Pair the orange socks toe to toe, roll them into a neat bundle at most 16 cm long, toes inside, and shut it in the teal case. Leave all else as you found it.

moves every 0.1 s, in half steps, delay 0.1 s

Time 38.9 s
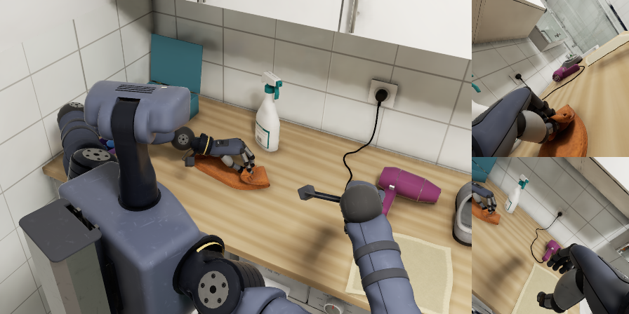C537 R570690447508597522533477592050t515514624i521579625m504579625r488580621l472581610e567676338 L516739547558581498419558503000t516462624i522446627m501449626r488454621l473451609e391698545

Lt501487494i499504498m502498498r500492500l498489501
L500502500t500506500i499491499m501488500r499482501l499482500
Lt499512500i499487498m501488499r500485500
Lt499515501i499486498m502486500r500492499
Li500492499m502491500r500494500l501494500
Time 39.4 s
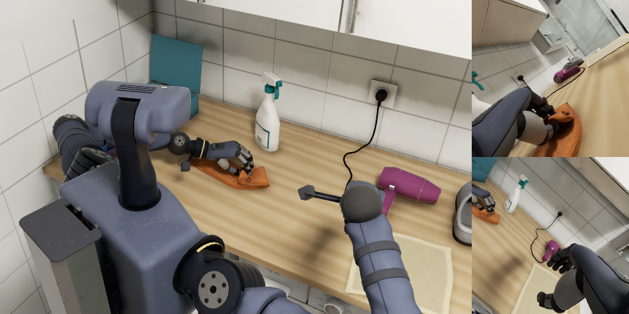C537 R570690447508597522533477592050t515514624i521579625m504579625r488580621l472581610e567676338 L515741547560580498420560503017t515469624i521436625m503438625r487437622l472434609e390701543

Lt500503500i500498500m501496500r500495500
Lt500501500m500499500r500495500l501496500
L501492496502500504500t500508500i500492500m499492500r500489500l500490500
L500484497500500508500t500511500i500489500m500489500r500488500l500489500
L496478499499500513500m500491500l500491500
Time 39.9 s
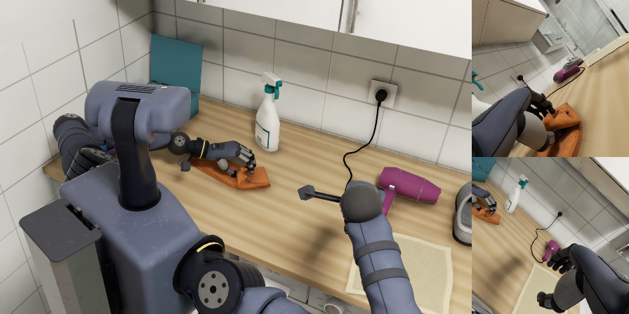C537 R570690447508597522533477592050t515514624i521579625m504579625r488580621l472581610e567676338 L515740547559581499419559503036t515479624i521427625m504427625r487427622l472425610e391696545

L494478497499500516500e508440512
L496474499501500517500e509442511
Re500502500 L501464501500500527500e519446512
L511458502500500535500e537454515
L529468507502500540500e556460522
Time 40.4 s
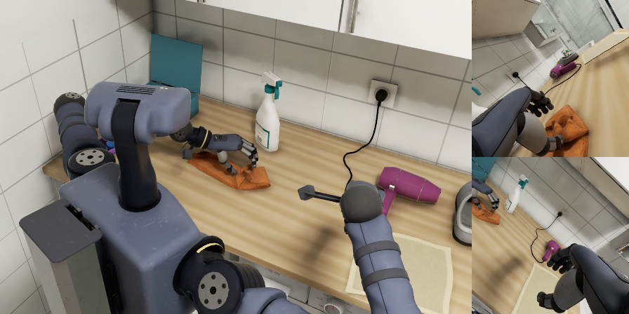C537 R570690447508597522533477592050t515514624i521579625m504579625r488580621l472581610e568676338 L514733547543590499410543503050t515486624i521421625m504421625r487421622l472419610e395682548

L546482509502500540500
L558494510502500540500
L563498512500500538500
L556500510500500533500
L543500507500500524500
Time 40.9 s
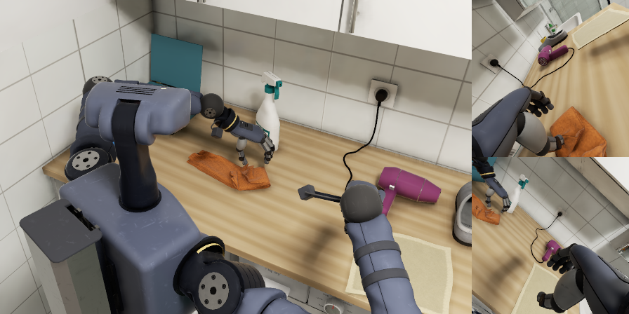C537 R570690447508597522533477591050t515514624i521579625m504579625r488580621l472581610e568676338 L526730550508600500400508503050t515486624i521421625m504421625r487420622l472419610e421673553

L521498503502500513500
L506498503
hold
hold
L494502497498496511500
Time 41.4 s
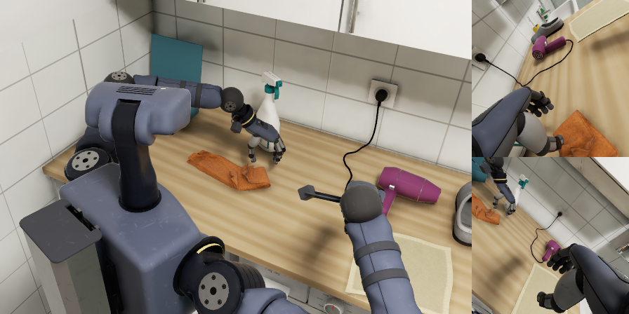C537 R570690447508597522533477592050t515514624i521579625m504579625r488580621l472581610e568676338 L529730550500600501400500503050t515486624i521420625m504421625r487420622l472419610e427672553

L490504493498494526500
L487504491500494533500
L484506491500494535500
L483506492499492537500e549474491
L483510492497492535500e549480491
